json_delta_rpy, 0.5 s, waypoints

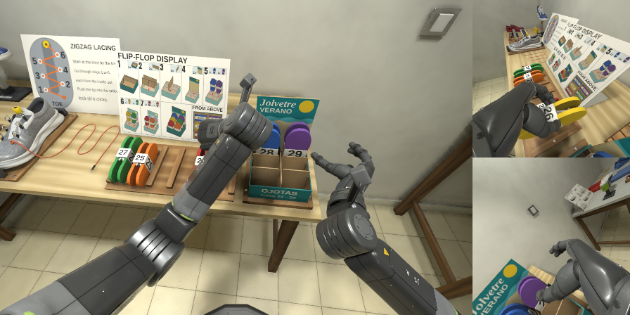R 437 -238 1071, 95 23 -23, 24 -97 0, 84, tips 15 -3 124, 24 96 126, 7 97 125, -10 40 66, -21 39 59. L 536 40 1035, 56 -18 -81, -24 -97 5, 33, tips 15 -23 124, 24 -71 125, 7 -72 125, -10 -42 56, -22 -41 51. Base. Head 0 48. Camera 71 -2 1463, 67 0 -74, 0 -100 0

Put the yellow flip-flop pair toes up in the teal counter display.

{"right": {"position": {"x": 11.9, "y": 35.3, "z": 11.3}, "rotation": {"roll": 4.5, "pitch": 2.1, "yaw": 3.9}, "thumb": {"thumb_x": -0.3, "thumb_y": 0.1, "thumb_z": 0.0}, "index": {"index_x": 0.0, "index_y": 0.2, "index_z": 0.0}, "middle": {"middle_x": 0.0, "middle_y": 0.2, "middle_z": 0.0}, "ring": {"ring_x": -0.1, "ring_y": 0.1, "ring_z": -0.2}, "little": {"little_x": 0.2, "little_y": 0.0, "little_z": 0.0}}, "left": {"position": {"x": -0.3, "y": 9.0, "z": 31.9}, "rotation": {"roll": -6.4, "pitch": -15.2, "yaw": -11.8}, "grip": 0.19, "thumb": {"thumb_x": 0.5, "thumb_y": -14.2, "thumb_z": -3.2}, "index": {"index_x": -1.2, "index_y": 6.7, "index_z": -1.3}, "middle": {"middle_x": -0.3, "middle_y": 8.3, "middle_z": -2.4}, "ring": {"ring_x": -1.0, "ring_y": -0.9, "ring_z": -0.9}, "little": {"little_x": 0.2, "little_y": -0.5, "little_z": -0.5}}, "base": {"forward": 0.1, "left": -0.1, "turn_left": 0.0}}
